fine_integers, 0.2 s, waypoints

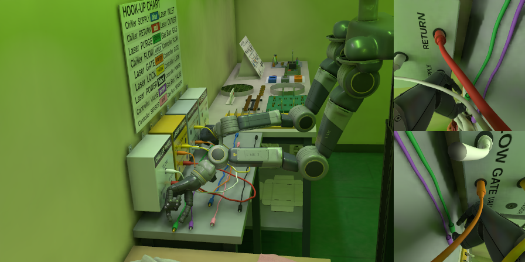R 627 -211 29, -2 -72 -69, 99 -11 9, 8, tips 15 30 124, 15 64 126, 7 43 74, -10 40 66, -22 39 59. L 627 408 30, 3 71 -71, -100 -2 -6, 10, tips 15 -29 124, 15 -64 125, 6 -44 74, -10 -40 66, -22 -39 59. Base. Camera 266 1499 730, 23 -91 -34, -97 -21 -8
62694,-21068,2856,18576,16005,-7095,842,1503,3008,12421,1541,6377,12582,658,4324,7395,-984,3991,6552,-2168,3913,5915,62694,40791,3030,-17875,17001,6766,1003,1529,-2896,12409,1513,-6433,12541,623,-4364,7435,-960,-4005,6561,-2155,-3905,5914,0,0,0

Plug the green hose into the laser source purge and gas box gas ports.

62493,-21049,1852,18709,15942,-7173,836,1495,3021,12420,1503,6357,12515,652,4330,7336,-985,3990,6561,-2150,3915,5924,62699,41165,2237,-17923,16962,6799,1012,1519,-2908,12408,1492,-6465,12533,612,-4375,7363,-963,-3998,6562,-2138,-3901,5911,-2,2,0
